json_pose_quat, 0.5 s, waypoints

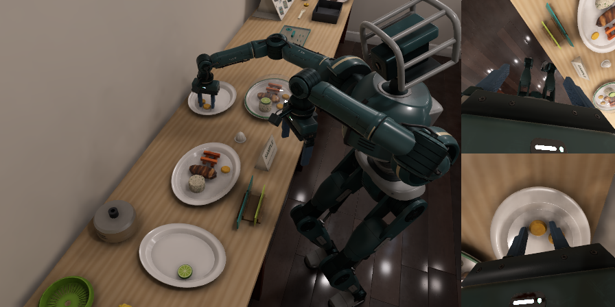R 475 -570 21, -1 -1 -100, 84 -54 0, 44. L 407 87 316, 0 0 -100, 0 -100 0, 110. Base. Camera 839 765 1039, -24 -68 -69, -94 33 0
{"right": {"position": [0.475, -0.570, 0.021], "rotation": [0.001, 0.877, 0.481, -0.005], "gripper": 0.044}, "left": {"position": [0.407, 0.087, 0.316], "rotation": [0.000, 1.000, 0.000, 0.000], "gripper": 0.110}, "base": [0.000, 0.000, 0.000]}

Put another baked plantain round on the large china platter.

{"right": {"position": [0.475, -0.570, 0.016], "rotation": [0.001, 0.877, 0.481, -0.004], "gripper": 0.032}}
